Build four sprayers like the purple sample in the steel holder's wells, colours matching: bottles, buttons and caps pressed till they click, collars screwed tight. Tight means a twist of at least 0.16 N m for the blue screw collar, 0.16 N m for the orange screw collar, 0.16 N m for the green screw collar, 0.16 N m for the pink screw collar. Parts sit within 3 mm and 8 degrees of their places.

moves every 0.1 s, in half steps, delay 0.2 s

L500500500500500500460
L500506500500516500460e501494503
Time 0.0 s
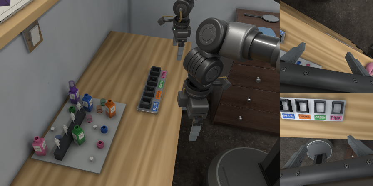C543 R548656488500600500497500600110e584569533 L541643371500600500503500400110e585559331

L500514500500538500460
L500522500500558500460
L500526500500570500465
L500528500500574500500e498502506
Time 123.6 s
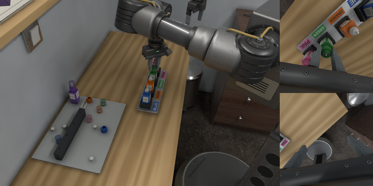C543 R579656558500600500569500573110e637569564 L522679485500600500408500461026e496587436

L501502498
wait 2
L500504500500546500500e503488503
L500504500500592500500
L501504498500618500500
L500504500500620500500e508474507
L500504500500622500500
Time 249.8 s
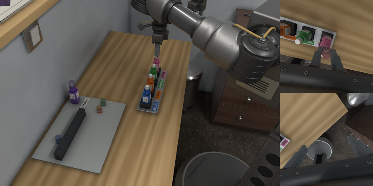C543 R579656558500600500569500573110e637569564 L527671505500600500519500598024e510579451

L500516500
hold
hold
hold
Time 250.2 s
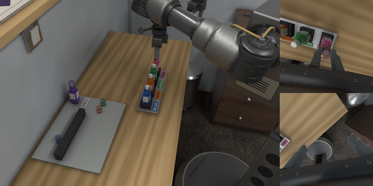C543 R579656558500600500569500573110e637569564 L527674505500600500519500598024e510581451

L501502498
L501506498
L500514500
L500518500
L500524500
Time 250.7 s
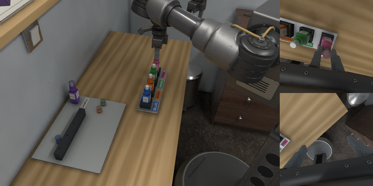C543 R579656558500600500569500573110e637569564 L527675505500600500519500598024e510582451

L500528500
hold
hold
L500512500
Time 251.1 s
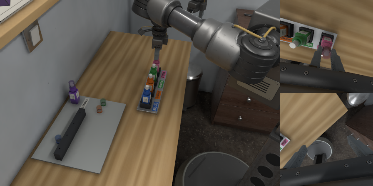C543 R580655557500600500569500573110e637569564 L527675505499600500519500598024e510582451

L500500500
L500496500
hold
hold
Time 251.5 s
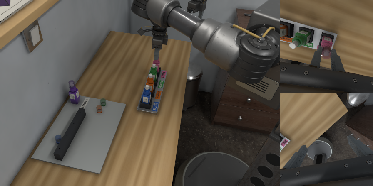C543 R579656558500600500569500573110e637569564 L527675505500600500519500598024e510582451

L501498498
hold
hold
hold
hold
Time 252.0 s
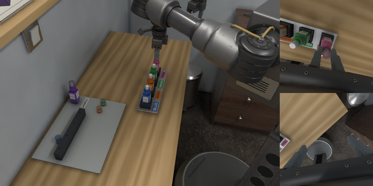C543 R579656558500600500569500573110e637569564 L527675505500600500519500598024e510582451

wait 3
L501500498500500500517
hold
hold
L500500500
hold
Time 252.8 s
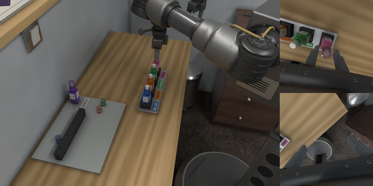C543 R579656558500600500569500573110e637569564 L527675504500600500519500598041e510582451

L500484500
L500460500
L493444495500496500500e497454490
L484448485500492500500e490450481
L462468465500486500500e475460466
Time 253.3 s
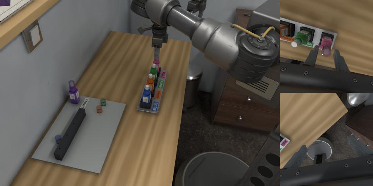C543 R579656558500600500569500573110e637569564 L527672505500600500519500598041e510580450

L439496443500478500500
L416516425500470500500
L405530414500466500500
L402536411500464500500
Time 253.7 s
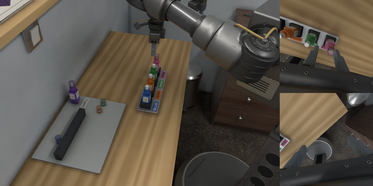C543 R579656558500600500569500573110e637569564 L520665499499600500510500600041e505573444

L405538410500464500500
L404538412500464500500
L402538411498464499500e456524411
L402538411500464500500e463522414
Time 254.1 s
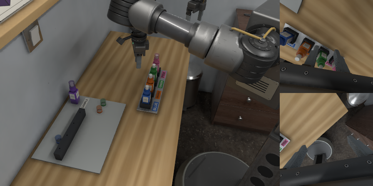C543 R579656558500600500569500573110e637569564 L501672481500600500485500599041e491578426

L403540409500464500500e467530411
L409540416500466500500
L417538423500470500500
L430534437500474500500
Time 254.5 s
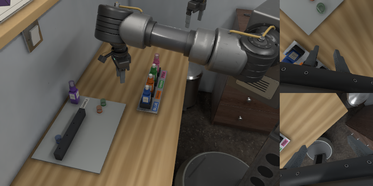C543 R579656558500600500569500573110e637569565 L479681461500600500458500591041e482585405

L447532450499480502500
L464528466499484502500
L480522481499490502500
L490516492500494500500
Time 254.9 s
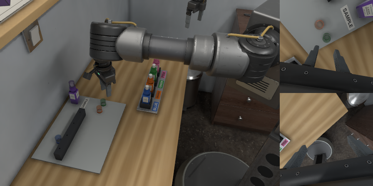C543 R579656558500600500569500573110e637569565 L467687450500600500445500583041e481589398

hold
hold
hold
hold
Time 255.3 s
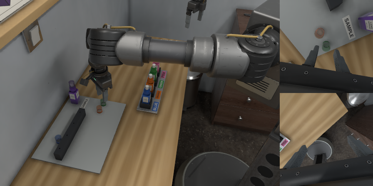C543 R579656558500600500569500573110e637569565 L464691447500600500440500580041e480591396

L500502500
L500522500
L501540498
L501546498
L502538501
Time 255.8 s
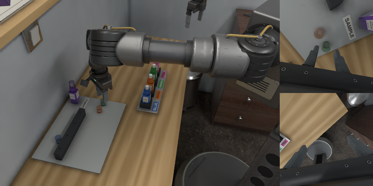C543 R579656558500600500569500573110e637569565 L464693447500600500440500580041e480592397

L502522501
hold
L500500500
hold
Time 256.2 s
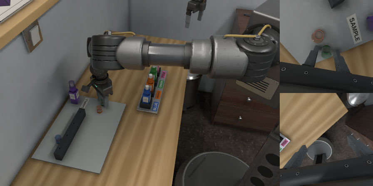C543 R579656558500600500569500573110e637569565 L464700447500600500441500580041e481597398

hold
L500500500500500500473
hold
hold
hold
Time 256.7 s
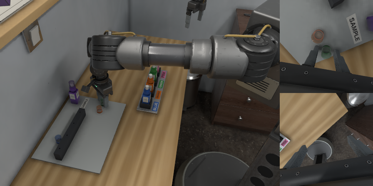C543 R579656558500600500569500573110e637569565 L464700447500600500441500580037e481597398

hold
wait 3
L502480501
L507458503
L526438517e499456497
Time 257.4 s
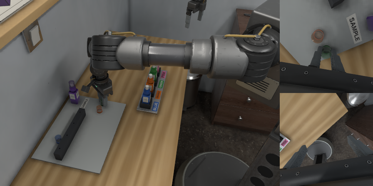C543 R579656558500600500569500573110e637569565 L464699447500600500441500580024e481597398

L548432530e500452511
L572434546
L587440557
L594450562
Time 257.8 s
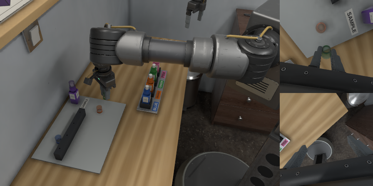C543 R579656558500600500569500573110e637569564 L469689450500600500441500580024e481590398

L596454562
L596456562e522470567
L597458563e528456574
L599460564e532456575
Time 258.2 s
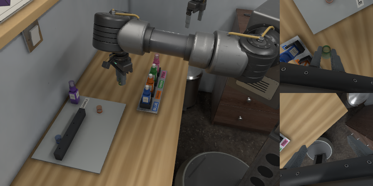C543 R579656558500600500569500572110e637569564 L489677464500600500441500580024e484583410

L597460563e537464575
L587466557e542462573
L577472550e541464564
L563480541e537476554
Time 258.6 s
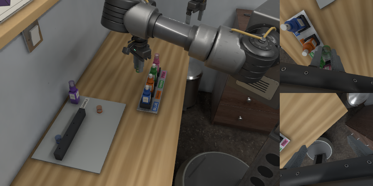C543 R579656558500600500569500573110e637569564 L506670475500600500440500580024e489577422

L552490532
L535500521
L521508513
L509508506
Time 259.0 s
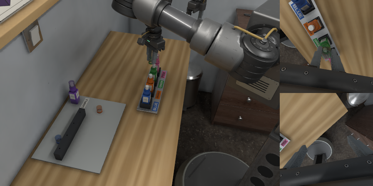C543 R579656558500600500569500573110e637569564 L521666484500600500441500580024e497572434

hold
hold
hold
L498512499
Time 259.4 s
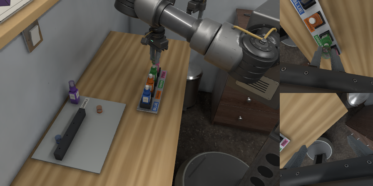C543 R579656558500600500569500573110e637569564 L523667485500600500441500580024e498573435

L497526501
L499530502
L500526500
L501520498
L501518498
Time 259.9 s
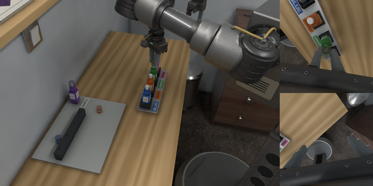C543 R579656558500600500569500573110e637569564 L522671486500600500440500580024e498576436

hold
hold
L500504500
hold
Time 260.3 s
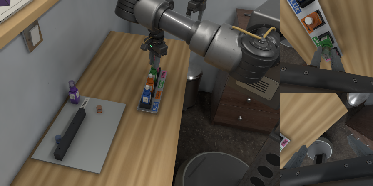C543 R579655558500600500569500573110e637569564 L523674485500600500441500580024e498578437

hold
L498502499
hold
L499500497
L497502497
L499502497
L500504500
hold
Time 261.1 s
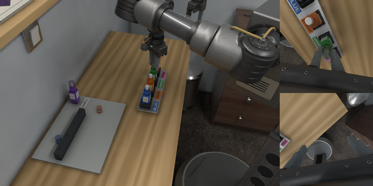C543 R579656558500600500569500573110e637569564 L522674485500600500441500580024e497578436

hold
hold
L500502500
L500506500
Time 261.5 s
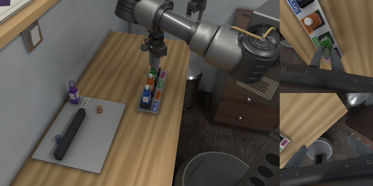C543 R579656558500600500569500573110e637569564 L522675485500600500441500580024e497579436

L500514500
L500518500
L501522498
L500526500
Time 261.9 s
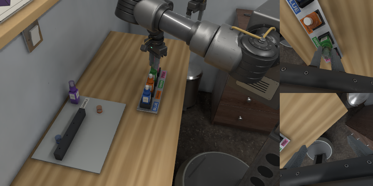C543 R579655558500600500569500573110e637569564 L522675485500600500441500580024e497579437

L500528500
L500526500
L500512500
L500500500
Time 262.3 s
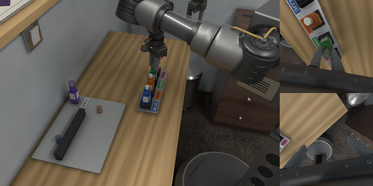C543 R580655557500600500569500573110e637569564 L522676485500600500441499580024e498580437

L500496500
hold
hold
hold
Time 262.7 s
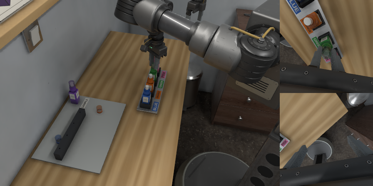C543 R579656558500600500569500573110e637569564 L522675485500600500441500580024e497580436

hold
L500500500
hold
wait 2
L500500500500500500517
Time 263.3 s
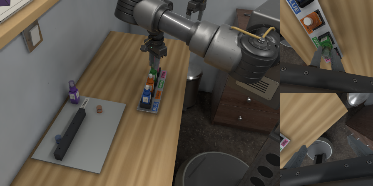C543 R579655558500600500569500573110e637569564 L522675485500600500441500580024e497580436

hold
hold
hold
L501492498
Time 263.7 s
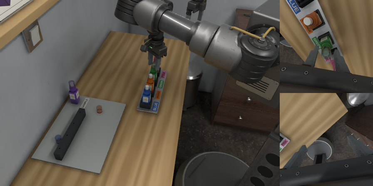C543 R579656558500600500569500573110e637569564 L522675485500600500441500580041e497580436

L501470498
L493450495
L480442485
L463454468
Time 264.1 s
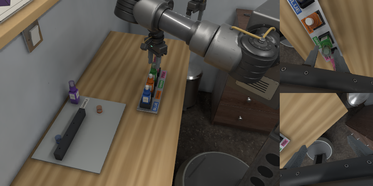C543 R579656558500600500569500573110e637569564 L522672485500600500440500580041e497578436

L437476449
L418500435
L409520427e458506416
L407532426e464510419
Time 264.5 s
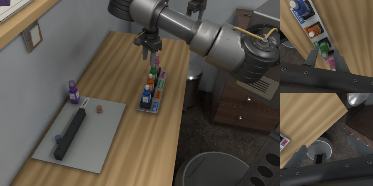C543 R579656558500600500569500573110e637569564 L513664478500600500441500580041e493572427

L407540426
L409542427
L408544424
L407544426
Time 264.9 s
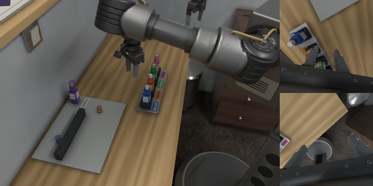C543 R579656558500600500569500573110e637569564 L492672461500600500441500580041e484576407

L407544426
L414542431e489520446
L421540438
L435538448
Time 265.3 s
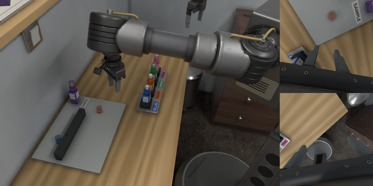C543 R579656558500600500569500573110e637569564 L476680448501600500441500580041e481581396

L448536458
L463530470
L477524482
L489516491
